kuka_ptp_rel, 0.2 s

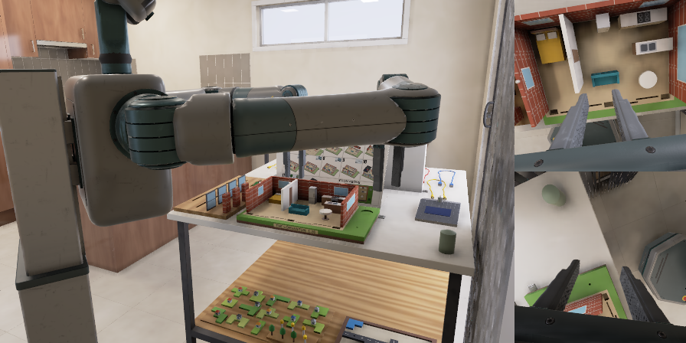R joints 92 28 -85 79 -90 96 -43, 704 -170 178, 0 0 -100, -100 -7 0, 66. L joints 90 33 -86 100 -91 93 100, 620 150 150, 2 0 -100, 56 -83 1, 38. Torso joints 687. Base. Camera -97 -874 478, 47 85 -25, 87 -49 -2

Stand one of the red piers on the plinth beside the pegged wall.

L: PTP_REL {A1 -0.54, A2 6.60, A3 0.38, A4 8.48, A5 0.20, A6 0.01, A7 1.87}
